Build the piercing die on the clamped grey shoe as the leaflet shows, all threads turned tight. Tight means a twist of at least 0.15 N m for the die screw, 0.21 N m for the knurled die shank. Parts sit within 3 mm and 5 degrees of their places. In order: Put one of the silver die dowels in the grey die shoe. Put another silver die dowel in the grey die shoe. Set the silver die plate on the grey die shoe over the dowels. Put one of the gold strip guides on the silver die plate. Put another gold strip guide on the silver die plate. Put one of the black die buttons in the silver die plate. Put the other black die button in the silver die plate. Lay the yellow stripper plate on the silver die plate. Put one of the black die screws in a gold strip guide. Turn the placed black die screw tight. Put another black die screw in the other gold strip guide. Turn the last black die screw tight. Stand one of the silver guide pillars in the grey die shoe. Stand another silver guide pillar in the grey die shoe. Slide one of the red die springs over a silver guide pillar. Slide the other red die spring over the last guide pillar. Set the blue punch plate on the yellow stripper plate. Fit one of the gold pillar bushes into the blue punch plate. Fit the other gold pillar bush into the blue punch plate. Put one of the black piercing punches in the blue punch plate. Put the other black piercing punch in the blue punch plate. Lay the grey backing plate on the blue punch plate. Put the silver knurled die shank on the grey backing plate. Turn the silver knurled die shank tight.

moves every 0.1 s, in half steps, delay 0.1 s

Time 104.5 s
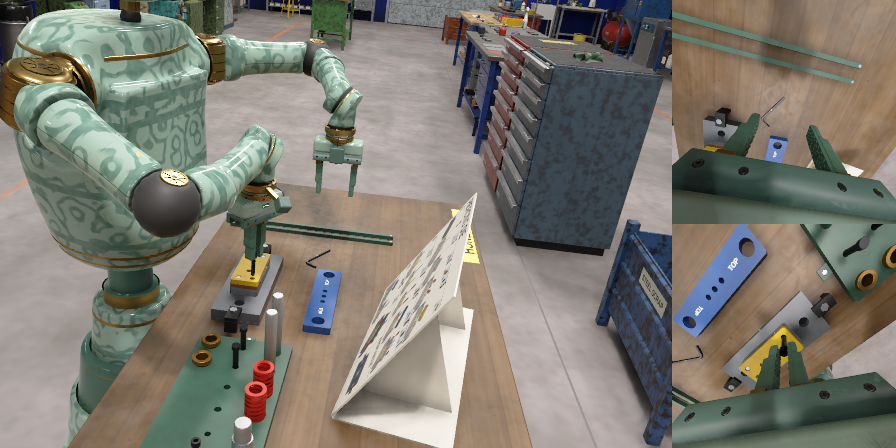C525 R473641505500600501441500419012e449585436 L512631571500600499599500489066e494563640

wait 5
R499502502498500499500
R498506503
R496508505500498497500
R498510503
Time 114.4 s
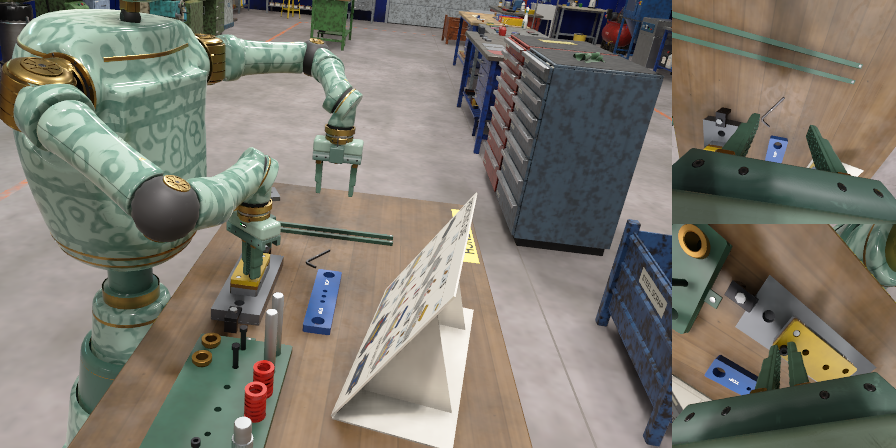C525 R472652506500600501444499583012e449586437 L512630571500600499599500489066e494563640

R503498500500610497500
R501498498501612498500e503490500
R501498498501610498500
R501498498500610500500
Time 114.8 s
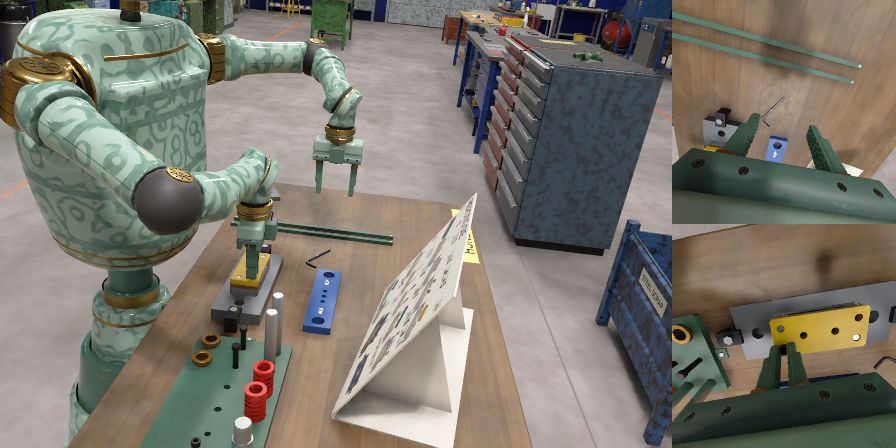C525 R472652506501600501523499597010e450584437 L512631571500600499599500489066e494563640

R501498498498602499500
R501498498498566499500
hold
R501498498501504498500
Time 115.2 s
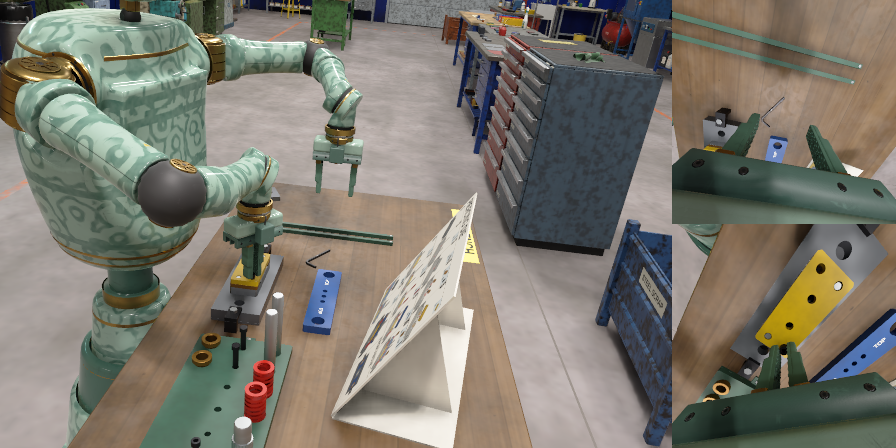C525 R472652506500600501573499568010e451581437 L512631571500600499599500489066e494563640

hold
hold
R501498498498454499511e497512500
R500498500498408499500
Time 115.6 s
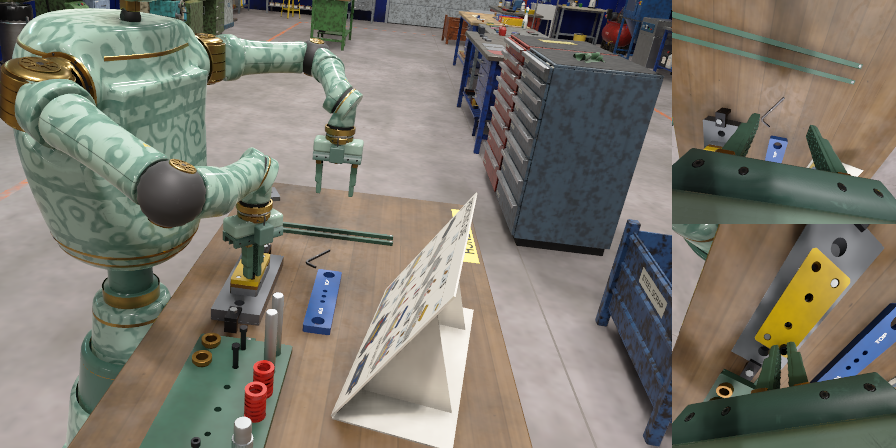C525 R472652506501600501574499567010e451582437 L512631571500600499599500489066e494563640

R500498500500390500500
R500498500500390500500
R500498500500390500500
R501500498500390500500
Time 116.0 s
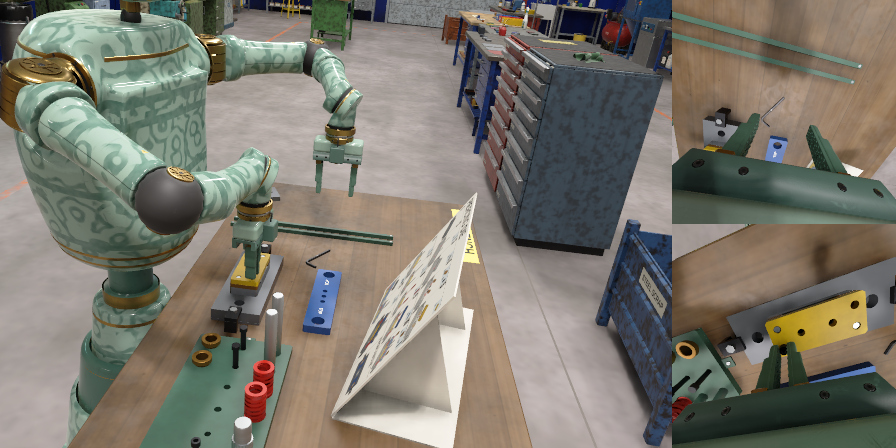C525 R472652506501600501499499600010e450585437 L512630571500600499599500489066e494563640

R498500499499390502500e493516499
R497500500499390502500
R499500502500390500500
R499500502500390500500
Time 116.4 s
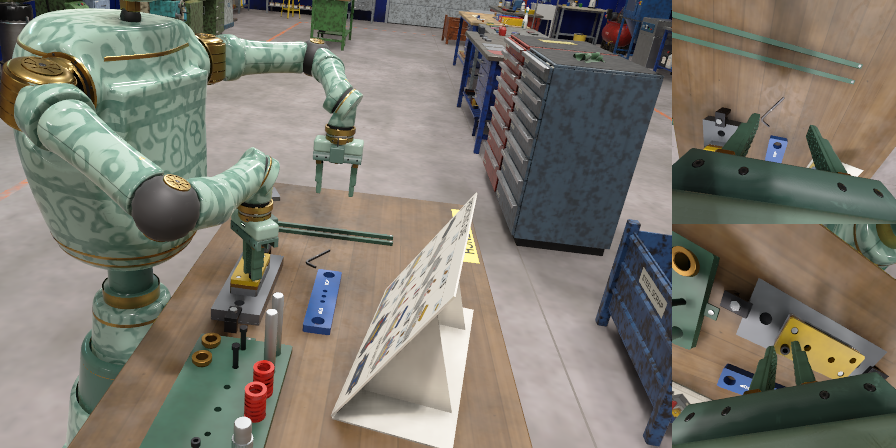C525 R472651506500600501434500575021e449587437 L513630571500600499599500489066e494563640

R498498499500390500500
R498500499500390500500
R500500500500390500500e493518502
R500500500500390500500
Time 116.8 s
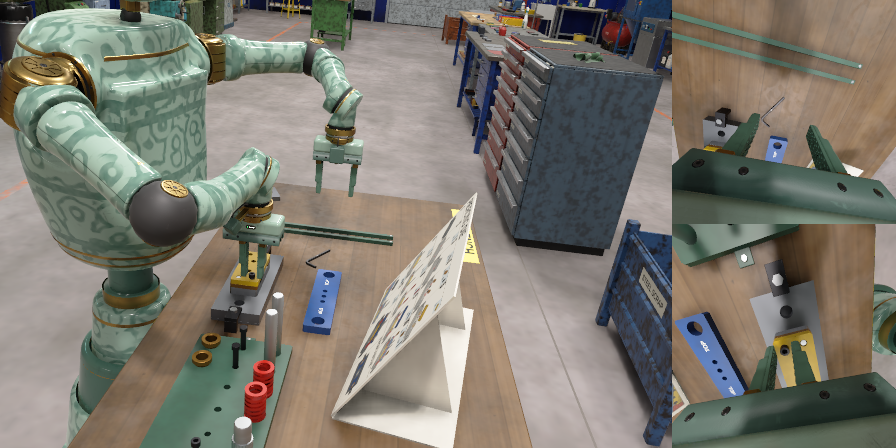C525 R472652506500600501400500503021e448590437 L512631571500600499599500489066e494563640

R499500502500390500500
R500498500500390500500
R497498500500390500500
R497500500500390500500e493518502
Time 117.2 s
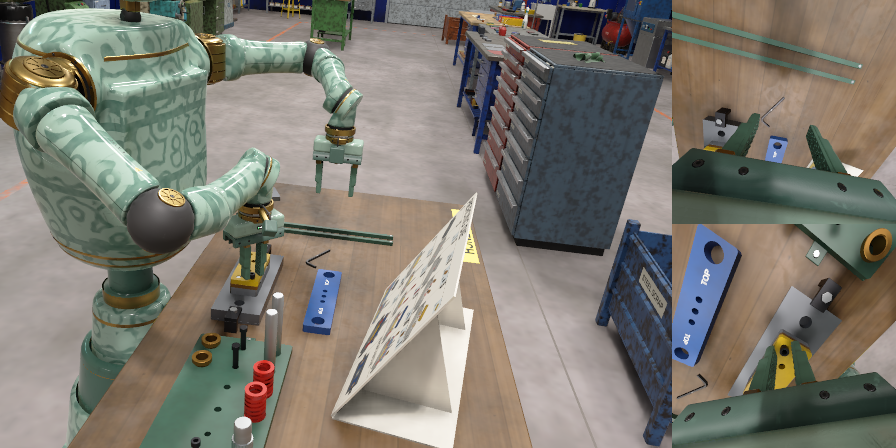C525 R472651506500600501437501422021e447593438 L512631571500600499599500489066e494563640

R500500500500390500500
R500500500500398500500
R500500500500434500500
hold
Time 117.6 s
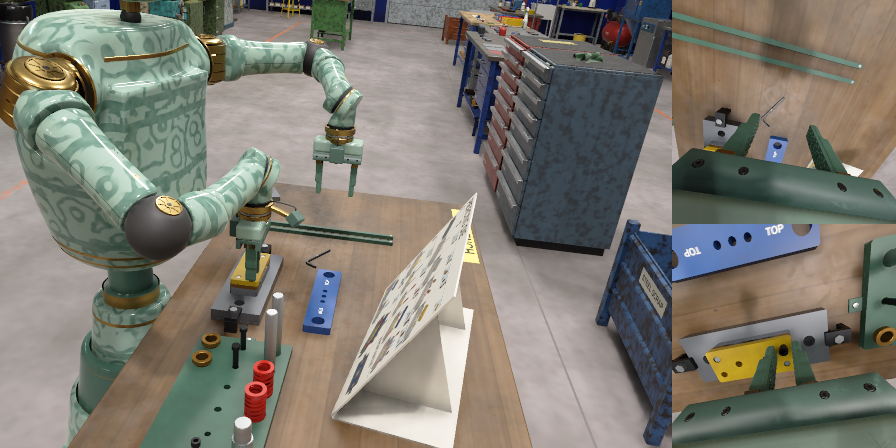C525 R472652506500600500507500400021e445596438 L512631571500600499599500489066e494563640

hold
R498500499500500500478
hold
hold
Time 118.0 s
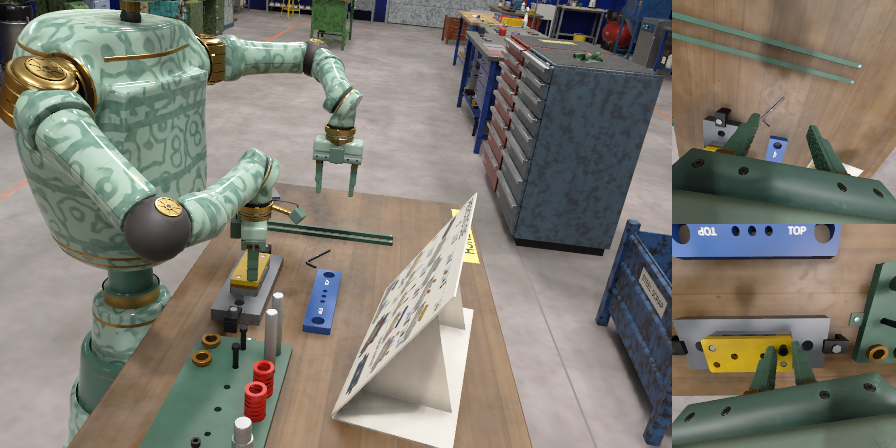C525 R472652506500600500512500401011e445596438 L513631571500600499599500489066e494563640

R500500497
R500500497500508500500
R500500497500546500500
R500500497498588499500e503492500
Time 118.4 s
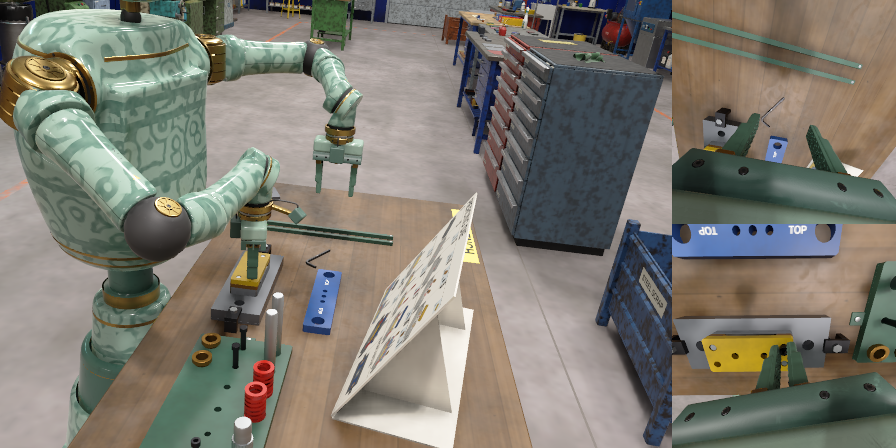C525 R472652506500600501506501400010e446595438 L512631571500600499599500489066e494563640

R500500497498608499500
R500500497498612499500
R498500499500612500500
R500500500500612500500e506488499
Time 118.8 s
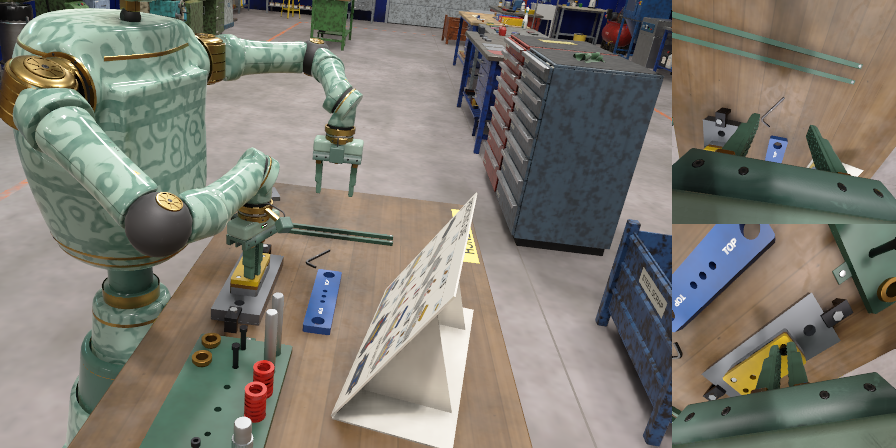C525 R472652506500600501435501424010e447593437 L512631571500600499599500489066e494563640

R500500500500612500500
R500500500500610500500
R500500500500610500500e506490499
R501500498500610500500
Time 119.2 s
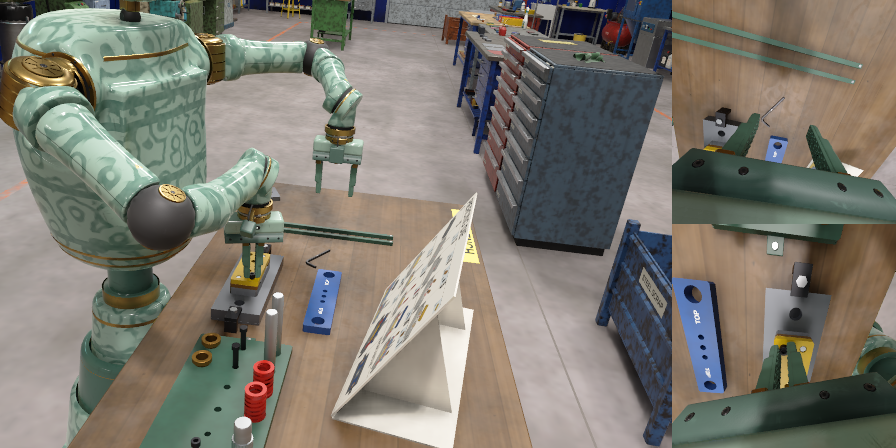C525 R472652506500600501400500497010e448590437 L512631571500600499599500489066e494563640

R501500498500610500500
R501500498498610499500e504488501
R501500498498610499500
R501500498500612500500
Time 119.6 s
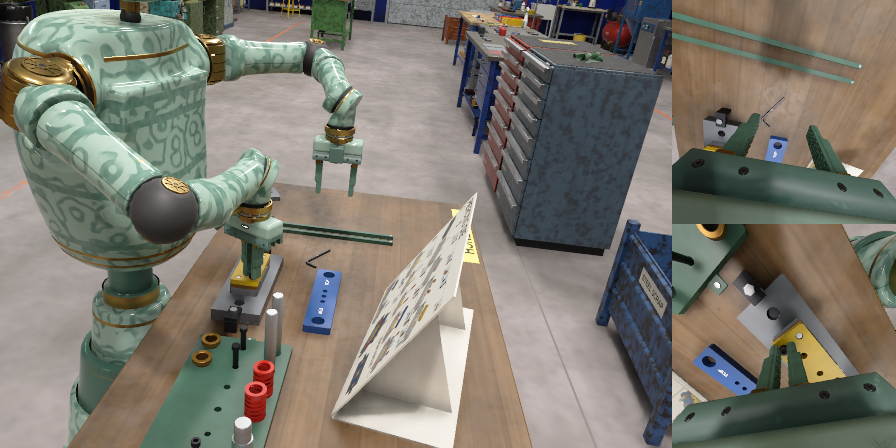C525 R472652506501600501429500570010e449587437 L512630571500600499599500489066e494563640

R503500500500612500500e506488502
R503500500500610500500
R503500500498610499500
R503500500498610499500e504490501
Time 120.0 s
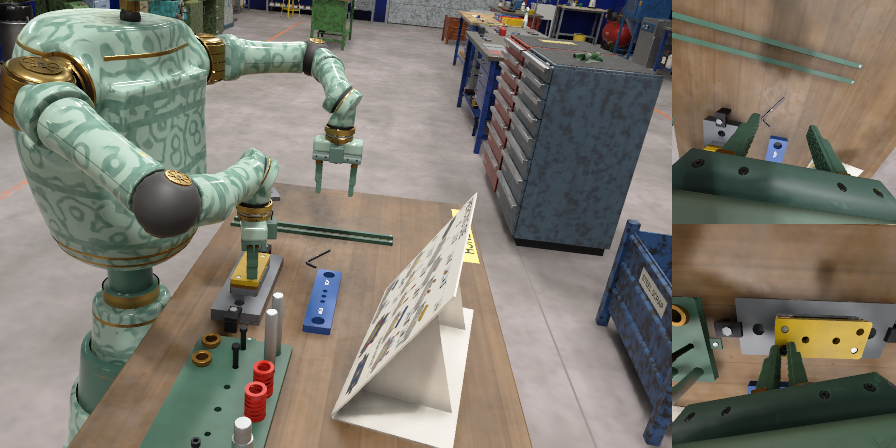C525 R472652506500600501504499600010e450584437 L512630571500600499599500489066e494563640

R503500500500610497500
R501498498500604497500
R501498498501566498500
R501498498500524500500
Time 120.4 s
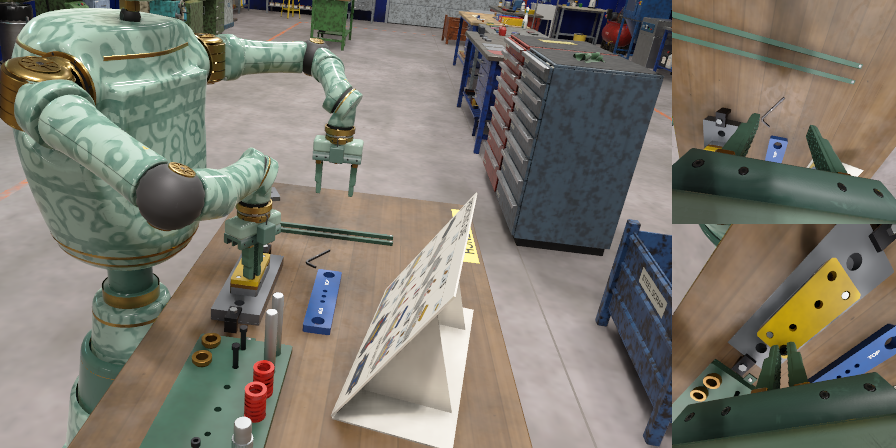C525 R472652506501600501572499570010e451582437 L512631571500600499599500489066e494563640

hold
hold
R501498498500454500512
R501498498500408500500
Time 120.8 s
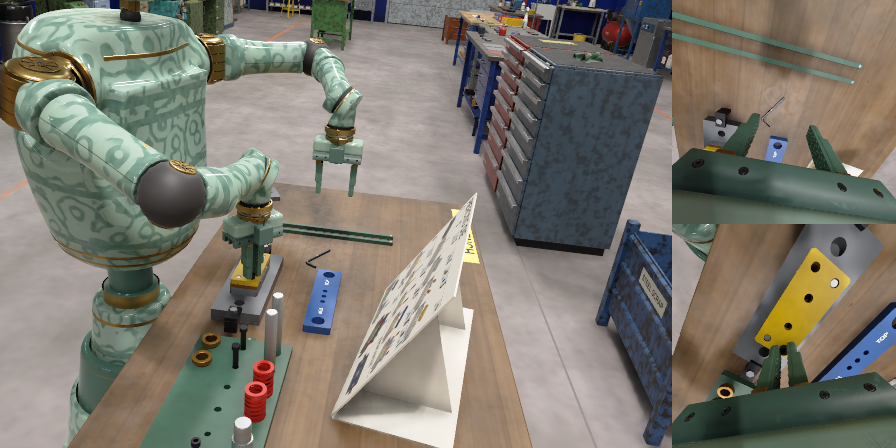C525 R472652506500600501572499569010e451582437 L512631571500600499599500489066e494563640

R501500498500390500500e494518498
R500500500500388500500
R500500500500388500500
R499500502500390500500
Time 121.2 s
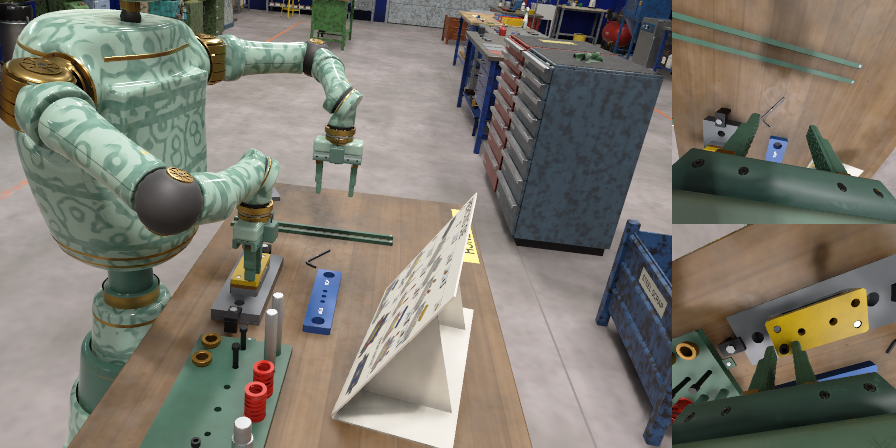C525 R472652506501600501500499600022e450585437 L512631571500600499599500489066e494563640

R497500500500390500500
R498498499500390500500
R500500500500390500500e492518501
R500500500500390500500
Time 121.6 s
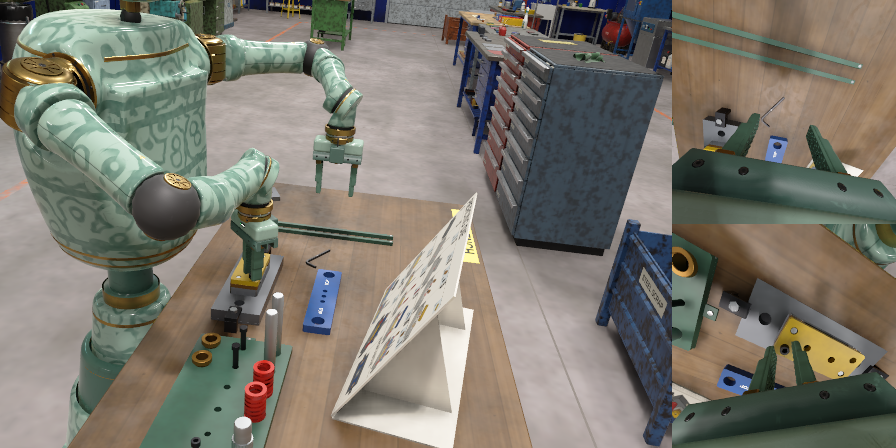C525 R472652506501600501427500569022e449588437 L512631571500600499599500489066e494563640

R497500500500390500500
R497500500500390500500
R500500500500388500500
R500500500500390500500
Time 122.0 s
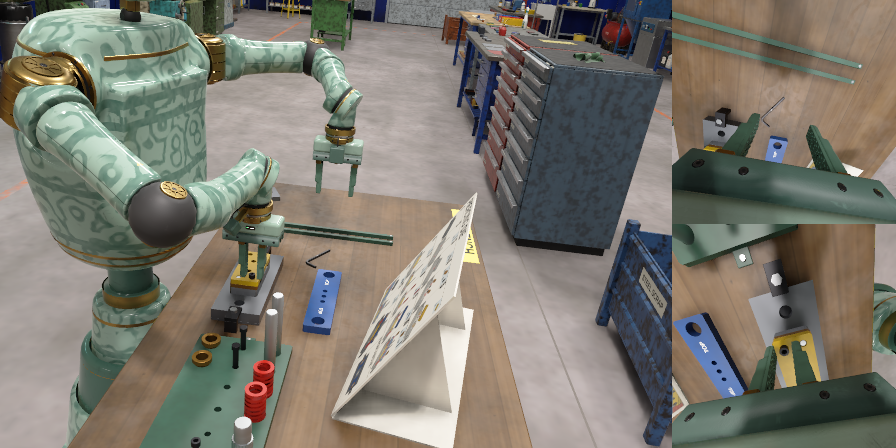C525 R472652506500600501400500494022e447591437 L512631571500600499599500489066e494563640

R499500502500390500500e495518503
R497498500500388500500
R498498499500390500500
R500500500500390500500
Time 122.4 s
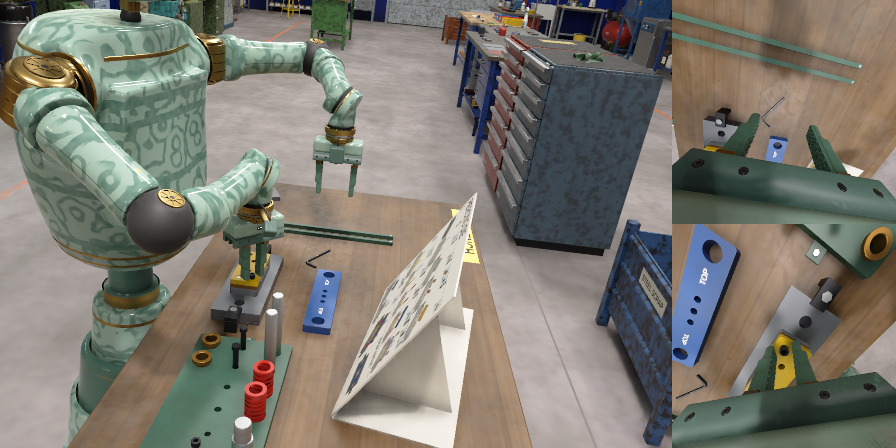C525 R472652506500600501437501422022e446593438 L512631571500600499599500489066e494563640

R500500500500390500500
R500500500500398500500
R500500500500436500500e493514502
R500500500500476500500
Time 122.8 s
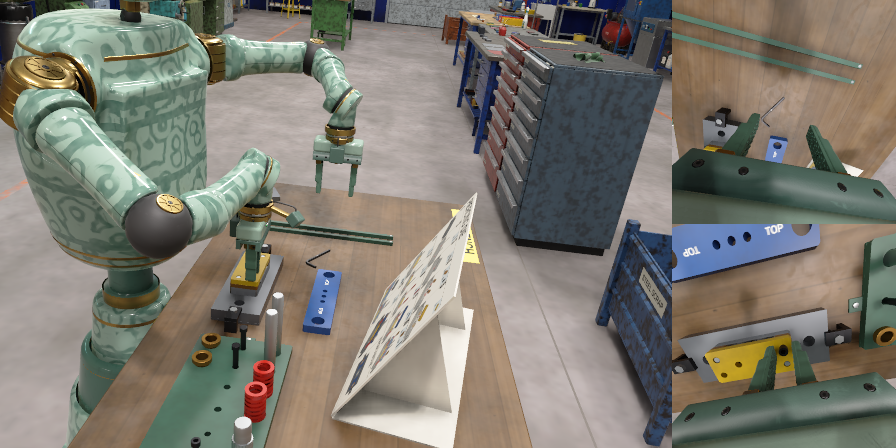C525 R472652506500600500501500400022e446595438 L512631571500600499599500489066e494563640

hold
R497500500501500498478
hold
hold
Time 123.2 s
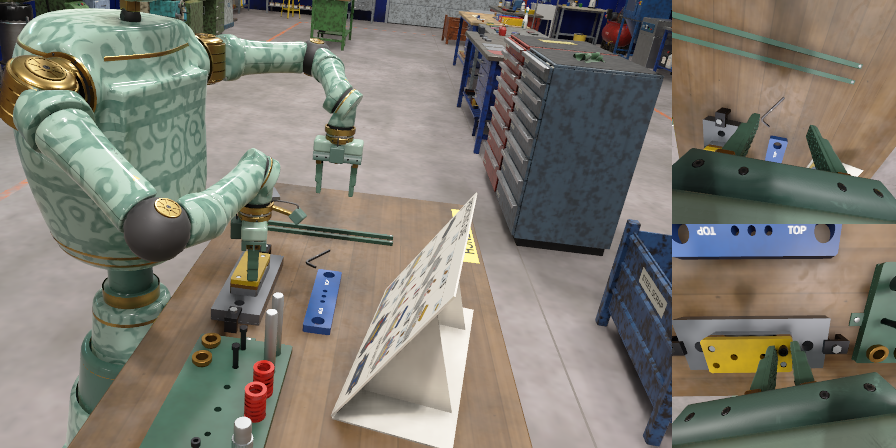C525 R472652506501600501512501401012e445597438 L513631571500600499599500489066e494563640

hold
R500498497499508502500
R498498499499546502500
R498498499500588500500
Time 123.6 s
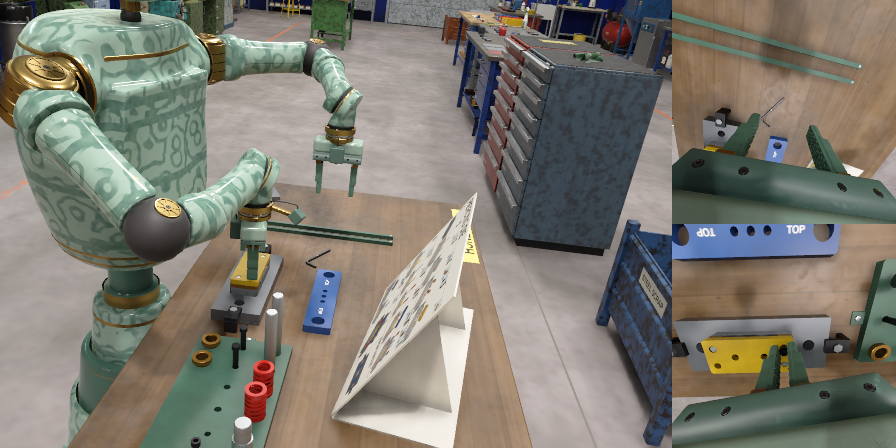C525 R472652506500600501498501400012e445596438 L512631571500600499599500489066e494563640

R498498499498606499500e505488497
R498498499498610499500
R498498499500610500500
R500498500500610500500
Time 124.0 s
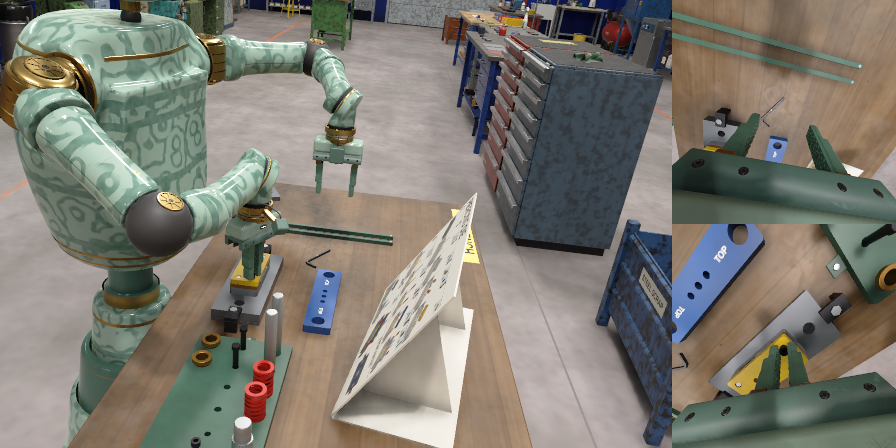C525 R472652506500600501427501432012e447593437 L513631571500600499599500489066e494563640

R500498500500610500500e506488499
R500498500500610500500
R500498500500612500500
R500498500500612500500e506488499
